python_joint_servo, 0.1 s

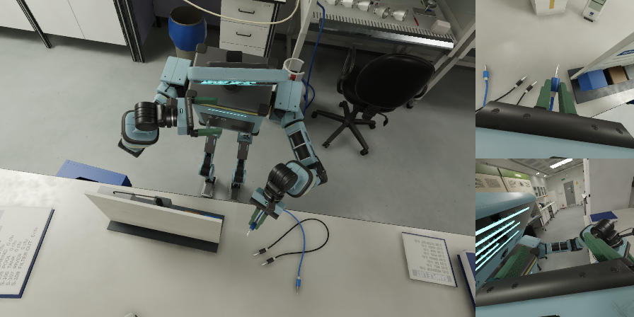R joints 105 16 -25 100 -57 71 -14, 381 -7 479, -32 94 -7, 95 32 -3, 110. L joints 94 32 -35 102 -122 99 21, 611 191 213, 56 -26 -79, -42 -91 0, 16. Torso joints 419. Base. Camera 916 91 1123, -52 -1 -85, -17 98 10
right.servo_j([1.833, 0.285, -0.432, 1.737, -0.998, 1.248, -0.247])
right.gripper.move(0.110)
left.servo_j([1.637, 0.557, -0.618, 1.773, -2.137, 1.732, 0.374])
left.gripper.move(0.016)
torso.move(0.419)
base.move(0.000, 0.000, 0.000)

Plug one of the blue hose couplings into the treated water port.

right.servo_j([1.836, 0.284, -0.432, 1.737, -0.998, 1.247, -0.245])
left.servo_j([1.650, 0.567, -0.724, 1.936, -2.145, 1.761, 0.625])
left.gripper.move(0.000)
